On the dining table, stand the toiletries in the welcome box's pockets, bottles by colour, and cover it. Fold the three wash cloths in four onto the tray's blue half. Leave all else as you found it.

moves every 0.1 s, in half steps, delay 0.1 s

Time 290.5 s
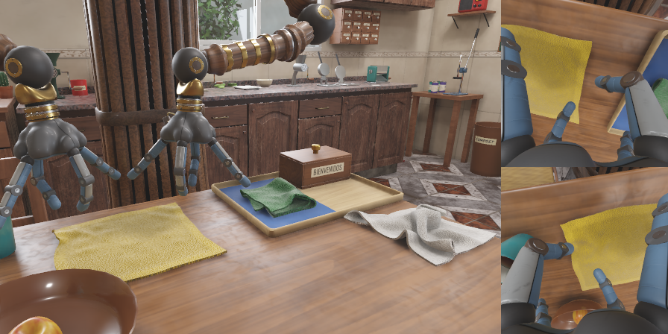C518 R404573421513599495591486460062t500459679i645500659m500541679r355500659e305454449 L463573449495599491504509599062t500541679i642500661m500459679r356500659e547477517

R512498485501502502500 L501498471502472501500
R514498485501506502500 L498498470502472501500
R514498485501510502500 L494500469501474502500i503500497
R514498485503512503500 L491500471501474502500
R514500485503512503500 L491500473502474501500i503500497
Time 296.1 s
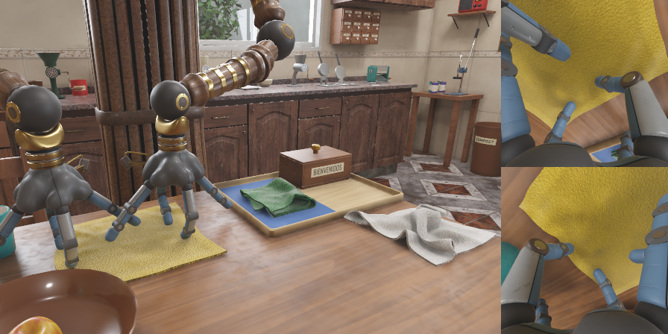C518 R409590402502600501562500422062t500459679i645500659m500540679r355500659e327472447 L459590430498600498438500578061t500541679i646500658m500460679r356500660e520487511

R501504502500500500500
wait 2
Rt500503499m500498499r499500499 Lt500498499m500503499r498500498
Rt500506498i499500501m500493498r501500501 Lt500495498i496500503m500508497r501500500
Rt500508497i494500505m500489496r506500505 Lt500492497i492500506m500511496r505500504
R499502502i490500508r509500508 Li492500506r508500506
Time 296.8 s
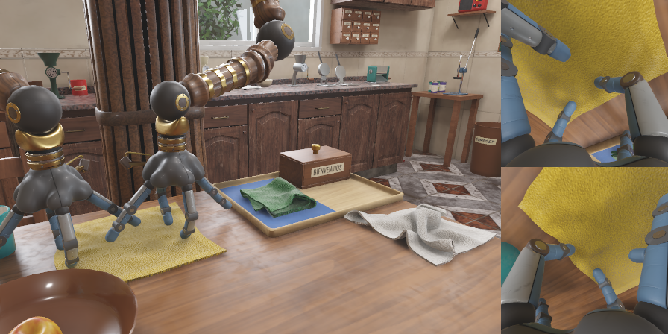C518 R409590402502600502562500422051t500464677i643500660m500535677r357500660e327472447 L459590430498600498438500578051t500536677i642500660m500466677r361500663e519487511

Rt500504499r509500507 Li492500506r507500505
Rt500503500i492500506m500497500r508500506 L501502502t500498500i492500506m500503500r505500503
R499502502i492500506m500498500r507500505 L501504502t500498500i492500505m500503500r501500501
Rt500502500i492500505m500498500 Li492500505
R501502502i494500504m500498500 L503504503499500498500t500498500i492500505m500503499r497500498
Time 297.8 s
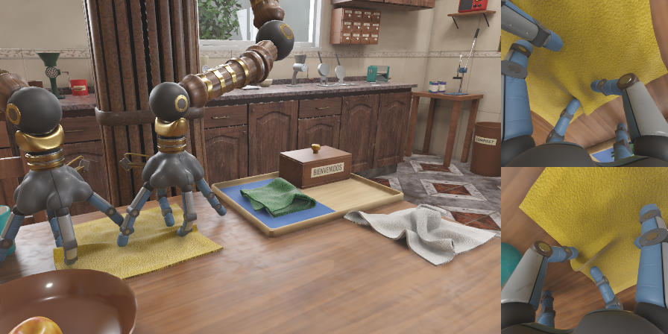C518 R409590402501600502562500422040t500470677i630500670m500529676r370500670e327472447 L458591430499600498438500578038t500530676i622500674m500472675r372500672e519487510

Rt500503499r499500499 Lt500498500i496500502m500503499r497500498
Ri494500504m500496499 L504504501i496500502r498500498
R500502500t500502500i492500504r499500499 Li496500502m500502500
Rm500498500 Lr498500498
R499502502i496500502r497500498 L501504502t500499501
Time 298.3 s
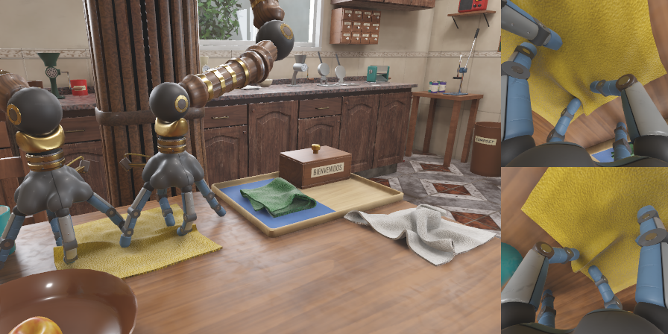C518 R409590402502600502562500422032t500474676i623500674m500525675r375500673e327472447 L459591430498600498438500578033t500528675i617500676m500475675r376500674e519487510

R499504502t500501500i496500502m500498500 Lm500501500
Ri496500502m500498500 Lm500502500
L504506501t500499501
Rt500501501 Lm500502500
Rm500499500 Lm500502500
Ri499500500m500499500 Lt500499501
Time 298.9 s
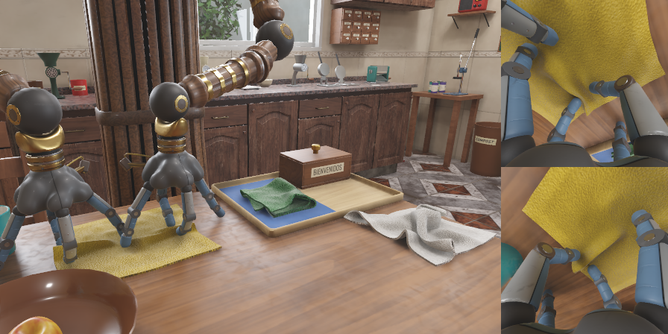C518 R409591402502600502562500422027t500476675i617500677m500522675r374500673e327472447 L458591430498600498438500578028t500525675i616500677m500477675r377500675e519487510

Rt500501500m500498500 L504504501m500502500
Lt500499500
Rm500498500 Lt500499500m500502500
Lt500499500
Rt500501501
R499502502m500499500 L501504502m500502500
Lt500499501
Rm500498500
Rt500501500
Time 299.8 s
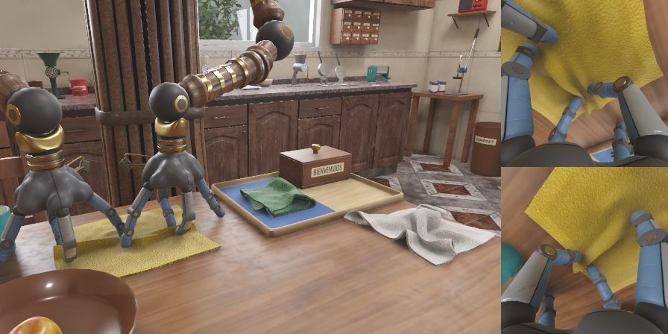C518 R409591402502600502562500422020t500479675i616500677m500519675r374500673e327472447 L458591430499600498438501578021t500521675i616500677m500481675r377500675e519487511

Rt500504499i501500500m500494498 Lt500496499m500506497r493500496
Rt500506498m500492496 Lt500495498m500509495
Rm500492496 Lt500495498r494500496
Rt500503499i499500500m500494497 L501504502m500506497
R501502502t500502500 L503504503m500504499
Lt500498500
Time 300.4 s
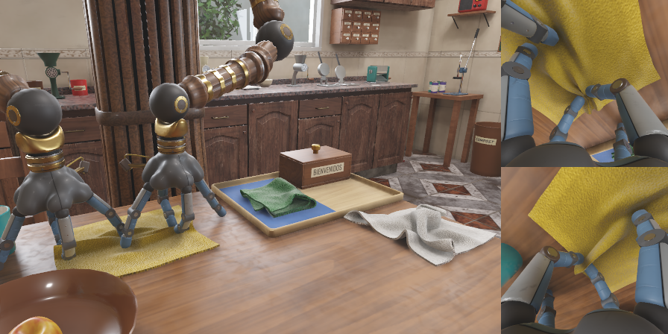C518 R409591402502600502562500422007t500485673i617500677m500511671r374500673e327472447 L458591430499600498438501578009t500516673i616500677m500487672r374500673e519487511

R499502502t500502500m500497499
L504504501t500498500m500504498
R500504500m500496499 L504506501t500497499m500505498
Rt500502500i499500501
hold
Rt500503499m500495498
L504504501
R500502500
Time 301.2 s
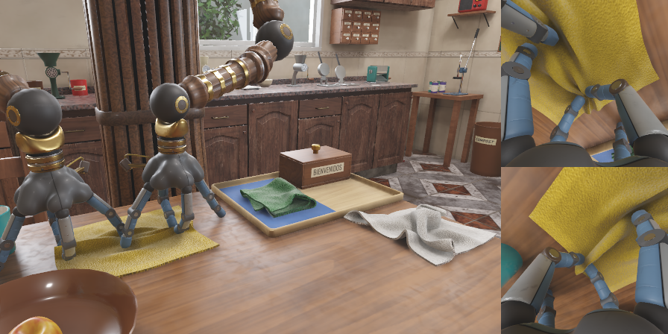C518 R409591402502600502562500422004t500487674i616500677m500510672r374500673e327472447 L458591430498600498438501578007t500515674i616500677m500488673r375500674e519487511

Rt500503499
R499504502
hold
hold
Rm500494497
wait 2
R500498500t500504498 L501500502
R500494500 L501496502
R501488502t500504498 L503488503500500500500t500497499m500505497
R501478502 L503480503
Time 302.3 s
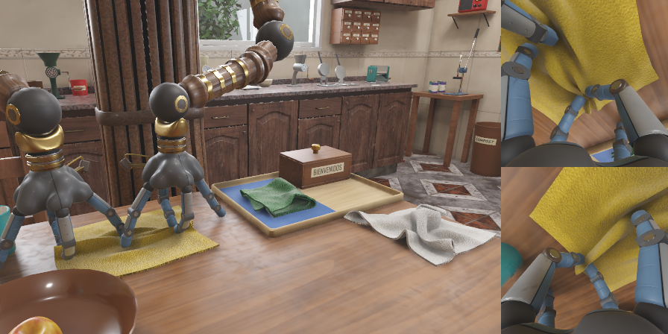C518 R409590402502600502562500422004t500487674i616500677m500510673r374500673e327472447 L458591430499600498438501578008t500515674i616500677m500488673r375500674e519487511

R501470502 L501472502m500505498
R501468502 L499468502t500497499
R501466502 L502466501
R500466500 L504466501t500496499m499505498
R502466499 L502466499e513492491
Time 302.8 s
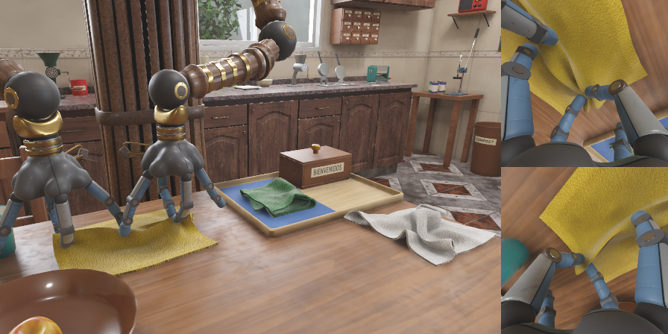C518 R409583402502600501562500422004t500487675i616500677m500510673r374500673e324470446 L459583430498600498438501578005t500515674i616500677m501490673r375500674e521487512

R504466501 L502466501t500496498
R504466501 L502464501t500495498m499506497
R502464499 L502464501502500501500
R503460497 L505462497
R508458494 L508458494t500495497m499507496
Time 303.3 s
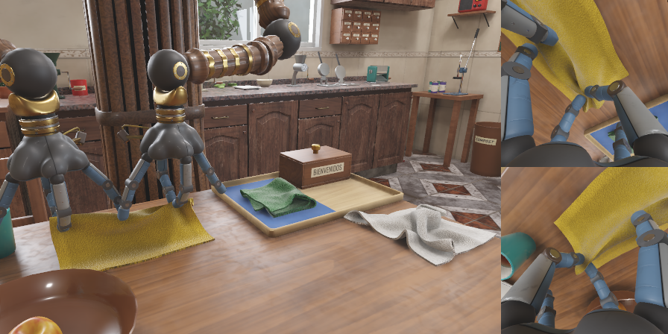C518 R410574401502600501562500422004t500487675i616500677m500510673r374500673e321467445 L459574429498600498438500578004t500514675i616500677m501490673r375500674e524486512

R511456489 L511456489e515486481
R514454485 L515454483t500494497
R517454482 L515456481
R520460480 L516460479
R518470478 L518468478
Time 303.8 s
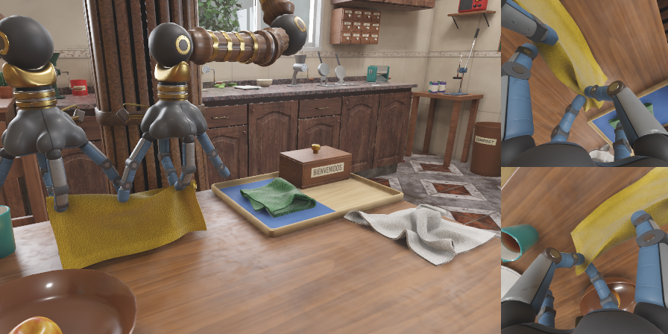C518 R413561397502600501562500422004t500487675i616500677m500510673r374500673e321464441 L462562425498600499438500578003t500513675i616500677m501490674r375500674e528483508

R519480476 L521480477m499508496
R519488476 L521490477
R521496477 L521496475e508484477
R522498473 L519498474e507484475
R522498471 L522498471e504484476
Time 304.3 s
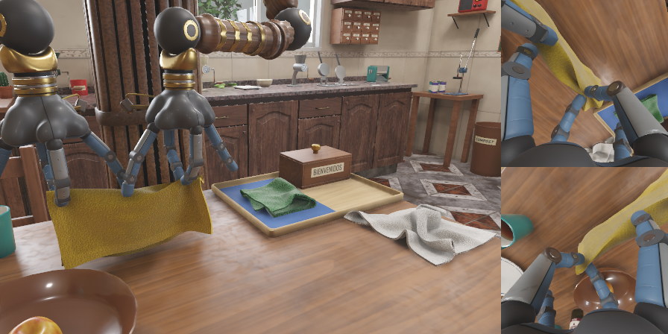C518 R418557390502600502562500422004t500487675i616500677m500510673r374500673e326464435 L467557418498600499438500578003t500513676i616500677m501490674r375500674e530480503

R523498469 L523498469e502484476
R523498467 L525498469e502484476
R522498471 L525498469e502484476
R519498474 L519498474e501486480
R515498481 L515498483e500490484
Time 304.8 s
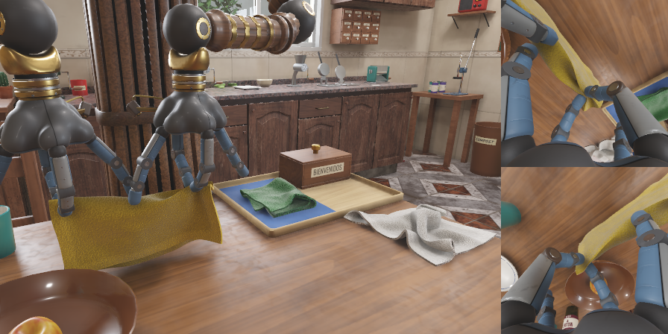C518 R424557381502600502562501422004t500487675i616500677m500510673r374500673e334464429 L474557408498600499438500578003t500513676i616500677m501490674r375500674e531475497

R509496490 L509498490e499492487
R505496497 L505498497
hold
R499498502498500499500
hold
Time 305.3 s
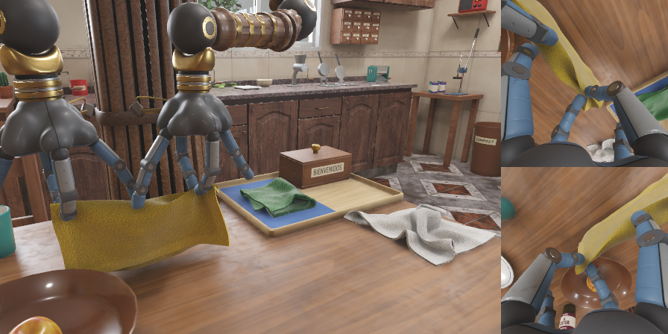C518 R427557377502600502562500422004t500487675i616500677m500510673r374500673e336464427 L476557405498600499438500578003t500513676i616500677m501490674r375500674e531474495

hold
hold
R501498504
hold
hold
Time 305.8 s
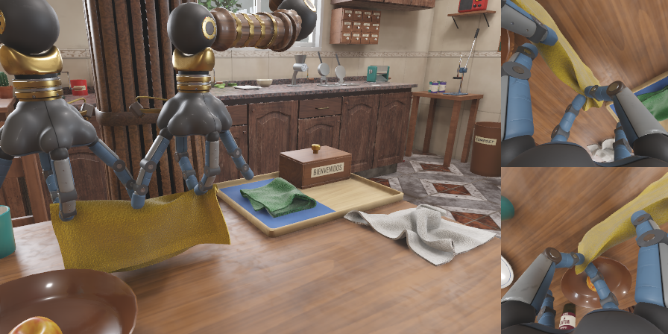C518 R426557377502600501562500422004t500487675i616500677m500510673r374500673e336464427 L476557405498600499438500578003t500513676i616500677m501490674r375500674e531474495

hold
hold
hold
hold
hold
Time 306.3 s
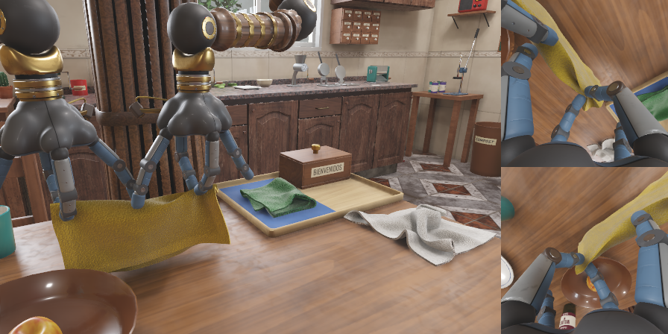C518 R426557378502600501562500422004t500487675i616500677m500510673r374500673e336464427 L476557405498600499438500578003t500513676i616500677m501490674r375500674e531474495

hold
hold
R501502502 L499502502
R499504504 L499504504
R498508506 L498508506
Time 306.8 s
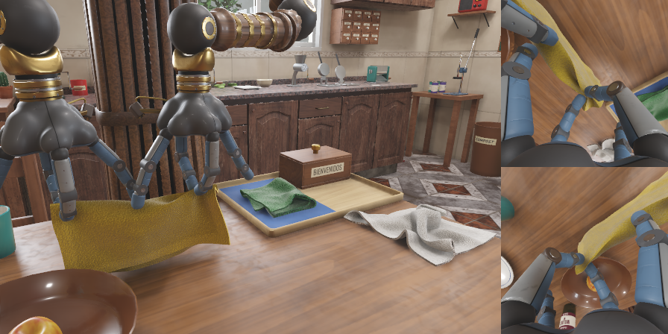C518 R426557378502600501562500422004t500487675i616500677m500510673r374500673e336464427 L476557405498600499438500578003t500513676i616500677m501490674r375500674e531474495

R496512507 L497512510
R494516513 L496514514
R491516516 L496514515498500501500
R490512520 L490512520
R487508524 L487510526
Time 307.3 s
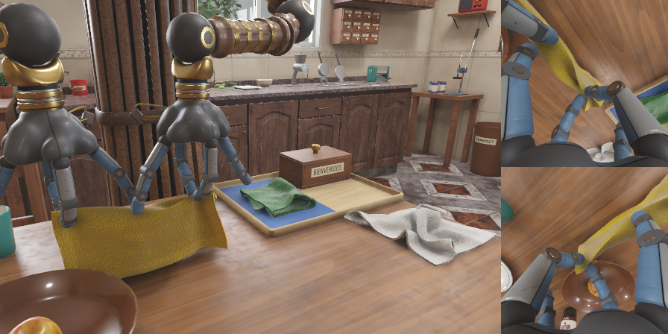C518 R425561380502600501562500422004t500487675i616500677m500510673r374500673e335465429 L475561407498600498438500578003t500513676i616500677m501490674r375500674e530476497

R484508529 L486508527
R483506531 L483508531
R483506533e487500511 L481508534e497508512
R483508533e487498511 L483508533
R484512529 L486512529
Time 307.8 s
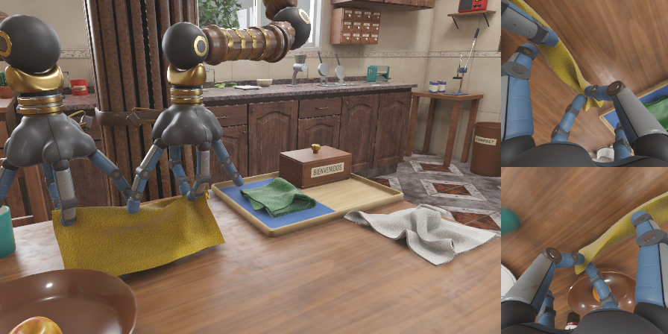C518 R421564387502600501562499422004t500487675i616500677m500510673r374500673e330466434 L470564414498600498438500578003t500513676i616500677m501490674r375500674e529480503

R485514527502502501500 L486514527m499508495
R487514526 L487516526
R487516526 L487518524
R487520524 L487520526
R487520524 L487520524
